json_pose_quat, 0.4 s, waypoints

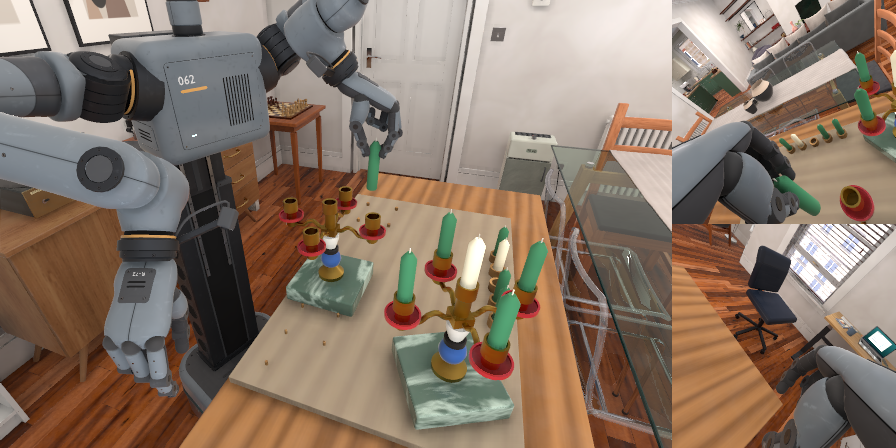R 520 -363 182, 0 1 -100, 66 -75 -1, 28, tips 16 16 123, 26 76 125, 6 43 75, -13 40 67. L 496 79 332, 2 -1 -100, -71 -70 -1, 12, tips 16 -31 123, 25 -60 125, 6 -59 124, -14 -43 57. Base. Camera 869 -441 567, -57 63 -53, 75 67 -1
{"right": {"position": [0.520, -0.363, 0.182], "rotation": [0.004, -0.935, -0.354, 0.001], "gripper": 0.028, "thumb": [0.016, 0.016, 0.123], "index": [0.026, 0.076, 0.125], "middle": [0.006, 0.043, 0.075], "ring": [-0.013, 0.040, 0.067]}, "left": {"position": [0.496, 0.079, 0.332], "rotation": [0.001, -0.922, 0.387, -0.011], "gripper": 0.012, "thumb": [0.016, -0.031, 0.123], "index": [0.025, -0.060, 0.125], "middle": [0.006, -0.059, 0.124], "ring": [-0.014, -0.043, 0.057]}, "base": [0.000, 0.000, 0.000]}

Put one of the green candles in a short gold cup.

{"right": {"gripper": 0.027, "thumb": [0.017, 0.015, 0.123], "middle": [0.006, 0.044, 0.074], "ring": [-0.013, 0.041, 0.066]}, "left": {"position": [0.367, -0.013, 0.328], "rotation": [-0.002, -0.963, 0.271, -0.005], "gripper": 0.000, "thumb": [0.019, -0.053, 0.115], "index": [0.024, -0.047, 0.120], "middle": [0.006, -0.051, 0.120], "ring": [-0.013, -0.043, 0.057]}}
